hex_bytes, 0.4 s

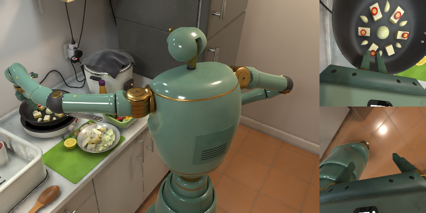R 391 1158 1252, 0 100 0, 91 0 41, 110. L -606 883 1118, 8 99 11, 83 0 -56, 15. Base. Camera 1869, 1 61 79, 100 -1 0

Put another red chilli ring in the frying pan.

8008008008008008000007C78038D0800800800E30800800800
